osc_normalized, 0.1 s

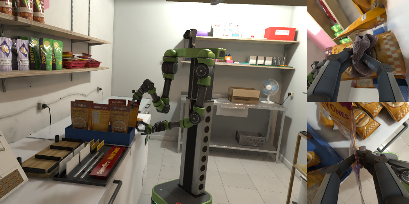R 470 -177 1077, 7 -41 -91, -99 -17 0, 0, tips 0 -9 147, 12 2 145, -12 4 148. L 436 -179 924, 80 -50 33, 51 30 -80, 0, tips 0 11 145, 12 -7 147, -12 -5 147. Base. Camera 1457 1576 1477, -55 -82 -17, -83 55 6

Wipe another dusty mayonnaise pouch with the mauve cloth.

[-0.001, 0.002, 0.001, 0.000, 0.000, 0.000, 1.00, 0.000, 0.000, 0.000, 0.000, 0.000, 0.000, 0.000, 0.000, 0.000, 0.019, -0.008, 0.139, 0.001, -0.002, 0.008, 1.00, 0.000, 0.000, 0.000, 0.000, 0.000, 0.000, 0.000, 0.000, 0.000, 0.000, 0.000, 0.000]
